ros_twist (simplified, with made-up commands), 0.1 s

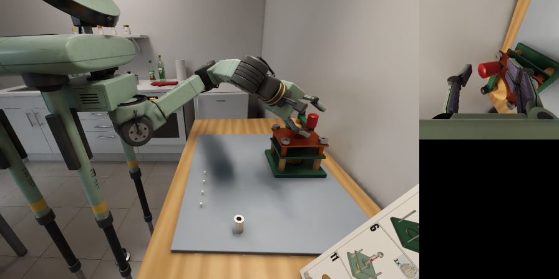R 802 -79 222, 78 27 -56, -54 -18 -83, 70. Base. Camera 551 -617 429, -7 89 -45, 100 6 -4

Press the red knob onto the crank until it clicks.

twist: {linear: {x: 0.004, y: -0.001, z: -0.010}, angular: {x: 0.34, y: -0.97, z: 0.02}}
gripper: {position: 0.070}
cmd_vel: {linear: {x: 0.000, y: 0.000}, angular: {z: 0.00}}
